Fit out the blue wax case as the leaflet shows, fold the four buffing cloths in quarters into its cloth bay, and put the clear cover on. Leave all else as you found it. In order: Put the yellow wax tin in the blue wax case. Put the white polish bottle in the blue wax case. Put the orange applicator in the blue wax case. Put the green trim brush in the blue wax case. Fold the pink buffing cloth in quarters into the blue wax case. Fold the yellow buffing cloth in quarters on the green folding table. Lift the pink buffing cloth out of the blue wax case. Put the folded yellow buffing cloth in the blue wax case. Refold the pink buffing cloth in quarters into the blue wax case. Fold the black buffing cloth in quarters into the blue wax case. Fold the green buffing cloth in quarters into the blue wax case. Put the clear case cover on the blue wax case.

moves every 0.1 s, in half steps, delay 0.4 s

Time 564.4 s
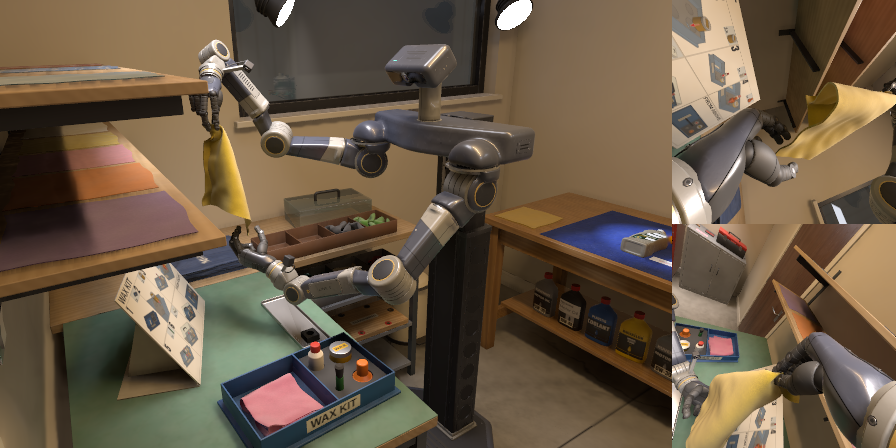C521 R417547564501597475502475403000t515539626i525550626m502549626r490543556l478542551e452567619 L432624568477443579596501528032t515477624i524431626m507430625r490460566l479461560e532631500

Lt500496500i500506500m500505500
Lt500496500i500506500m500505500
Lt500496500i500506500m500505500
Lt500496500i500507500m500505500
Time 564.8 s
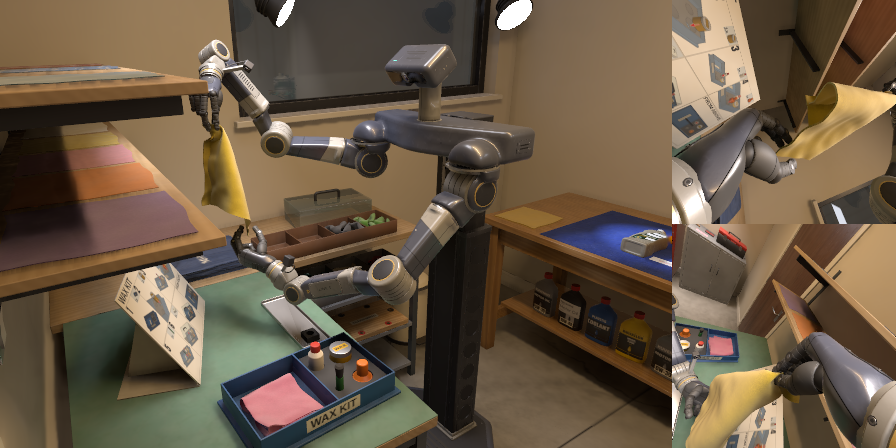C521 R417547564501597475502475403000t515539626i525550626m502549626r490543556l478542551e452567619 L432624568477443579596501528020t515472624i524438626m507436625r490460566l479461560e532631500

Lt500495500i500507499m500505500
Lt500495500i500507499m500505500
Lt500495500i500506499m500505500
Lt500495500m500505500
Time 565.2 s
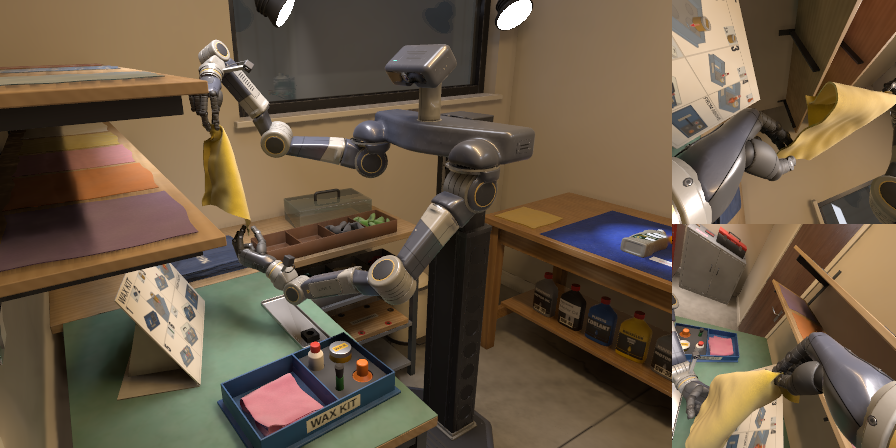C521 R417547564501597475502475403000t515539626i525550626m502549626r490543556l478542551e452567619 L432624568477443579596501528008t515467624i524446626m507442625r490460566l479461560e532631500

Lt500494500m500505500
Lt500493499m500506499
Lt500495499i499503499m500501499
Lt501489497i498505498m499504498l500500499
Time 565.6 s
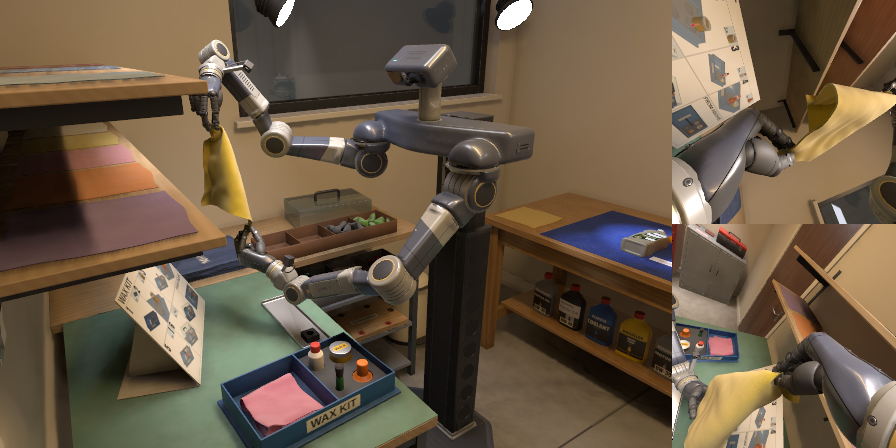C521 R417547564501597475502475403000t515539626i525550626m502549626r490543556l478542551e452567619 L432624568477443579596501528000t515464625i525451625m507448626r490460566l479461560e532631500

Lt501484494i497507497m499507496r500500497l501500497
Lt502481493i496509496m499509495
Lm499508496r500500497
Lr500500497l501500497
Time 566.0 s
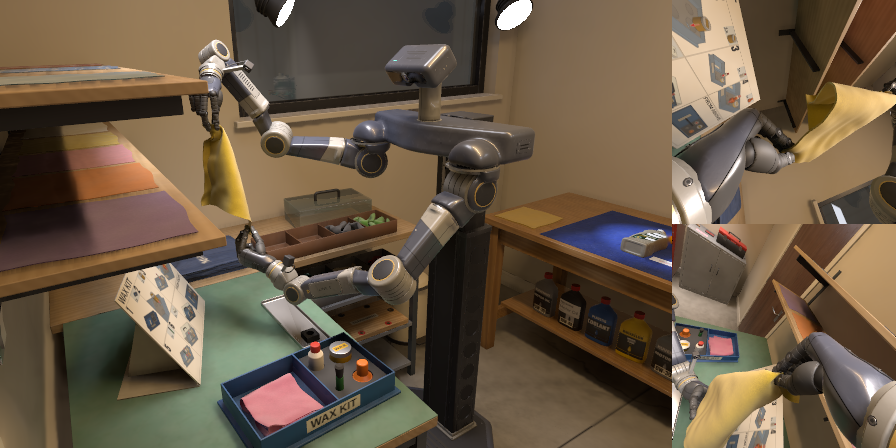C521 R417547564501597475502475403000t515539626i525550626m502549626r490543556l478542551e452567619 L432624568477443579596501528000t515463625i525451625m507449626r490460566l479461560e532631500

hold
Lr500500497
Lr500500497l500500498
Ll500500498
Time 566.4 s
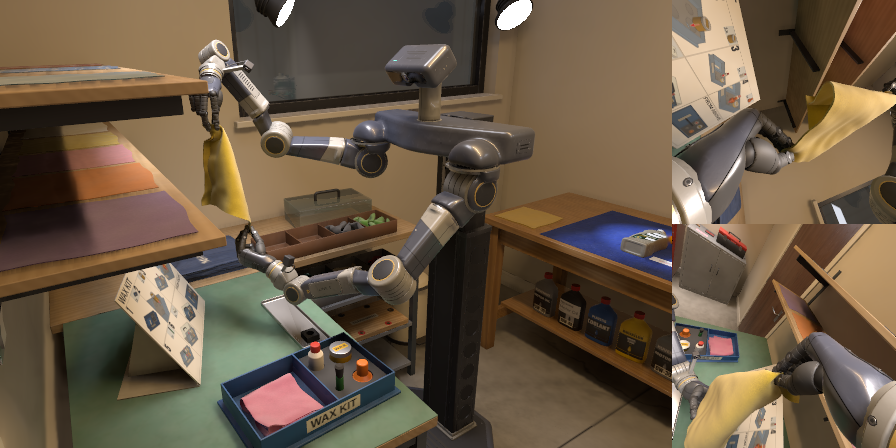C521 R417547564501597475502475403000t515539626i525550626m502549626r490543556l478542551e452567619 L432624568477443579596501528000t515462625i524451625m507450625r491460562l479461557e532631500

Lr499499498l500500498
R504500501 L507498493496500499500r499499498l500499498
R505502505500502500500 L513498486492498500500
R505502505500504500500 L516496481488496500500r500499499l500499499
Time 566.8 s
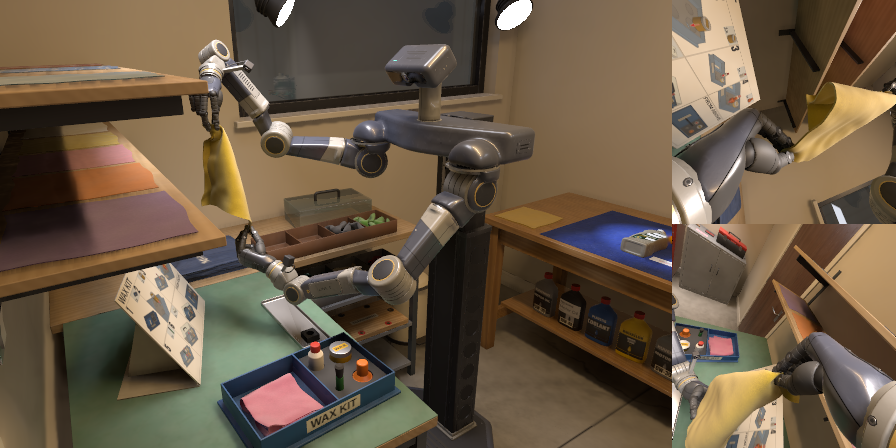C521 R417547564501597475502475403000t515539626i525550626m502549626r490543556l478542551e452567619 L432624568477443579596501528000t515462625i524451625m506450625r491460559l479461554e532631500

R505504505500504500500 L518496481486496499500r500498499l500499499
R505504507500504500500 L518494479486496499500
R505506507500504500500 L518494479486498499500l500499499
R505506507500504500500e499508516 L518494481484498499500r500499500
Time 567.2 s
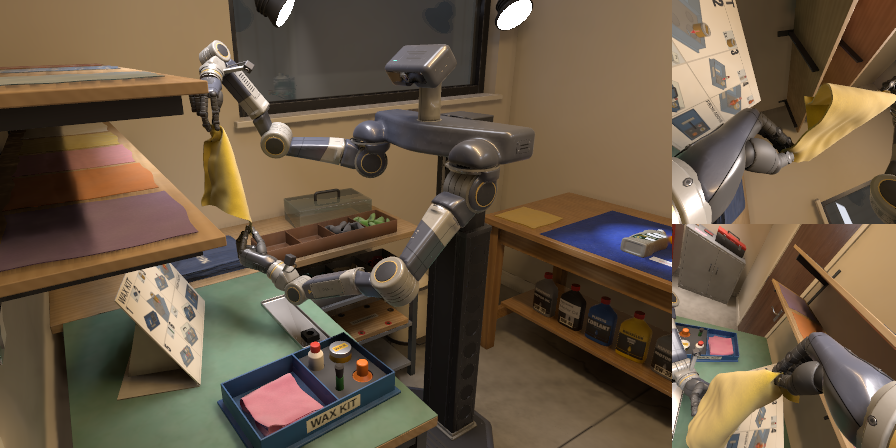C521 R417548565501597475501475403000t515539626i525550626m502549626r490543556l478542551e452568619 L434624566476448582596502530000t515462625i524451625m506450625r490459557l479460552e534631496

R505506507502504500500e500504520 L518494481484496501500
R505506507502506500500e500508518 L520494480484496501500
R505508507e500510518 L521494478484498499500
R505510507500504500500e500514518 L519494477484498499500
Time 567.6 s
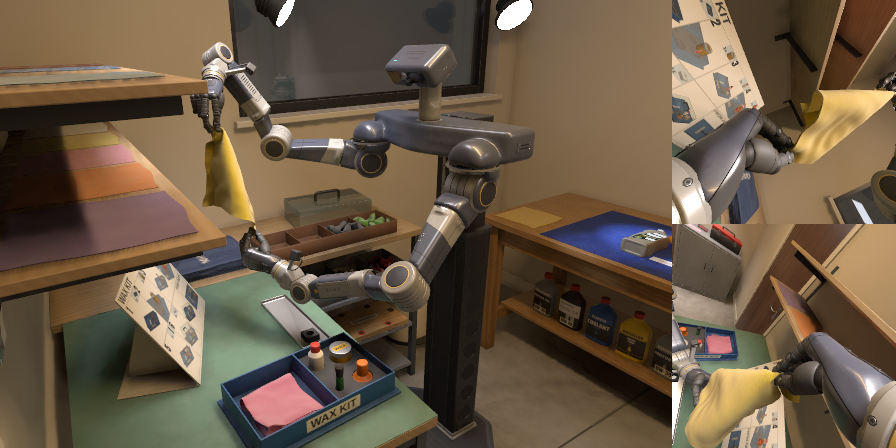C521 R417549567500597475498475403000t515539626i525550626m502549626r490543556l478542551e451570622 L437624562473458586595504532000t515462625i524451625m506450625r490458556l478458551e539630489

R505510507500504500500e499510516 L517494477484496499500
R505510507500504500500e500512518 L518492479482496498500
R505510507500506500500e502514521 L520492480482496498500
R505512507500506500500e502514521 L519492477482496500500
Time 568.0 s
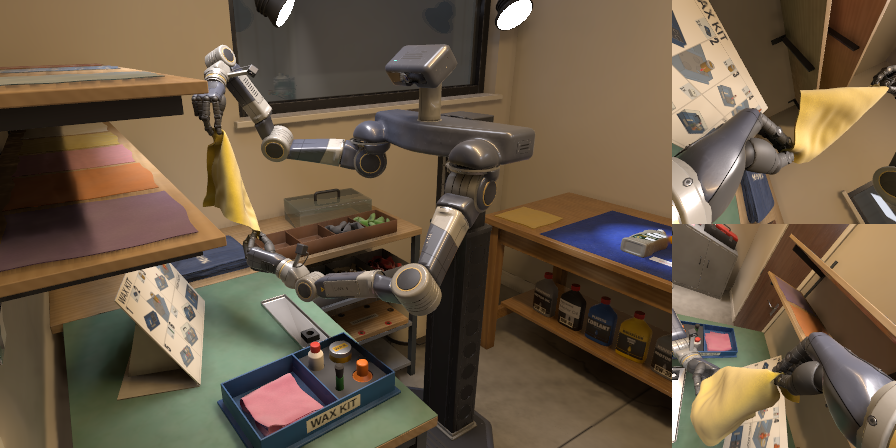C521 R418551568499597476494476403000t515539626i525550626m502549626r490543556l478542551e451572626 L441623557470469590594507533000t515462625i524451625m506450625r490457556l478458551e545628483

R505512507500506500500e502512521 L517492477480496500500
R505512507500506500500e501512516 L516492479480496498500
R504514509502506500500e504514521 L518492479480496498500
R507516507502506500500e504510523 L518490479480496500500
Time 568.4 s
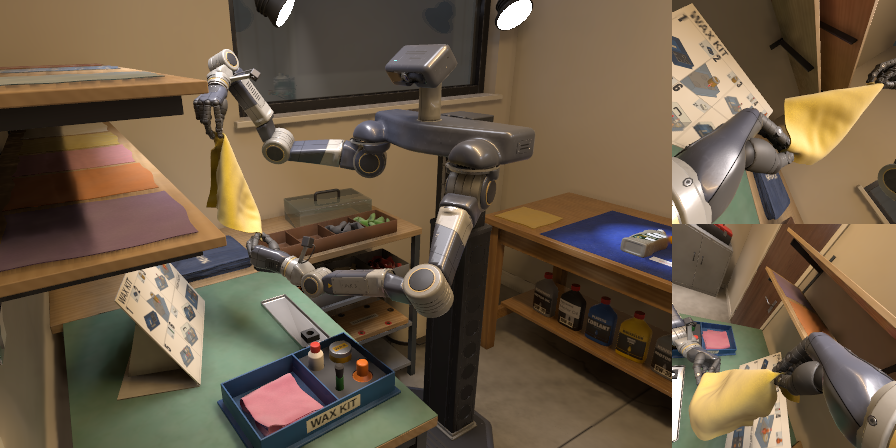C521 R418555570498597476490476403000t515539626i525550626m502549626r490543556l478542551e451575631 L444622552467483593593512535000t515462625i524451625m506450625r490457556l478458551e550625477

R507516507500506500500e504512523 L516490479478494500500
R507516507500508500500e504516521 L514490480476494499500
R507518507502508500500 L514490480476494499500
R507518505502508500500 L514490482476492499500
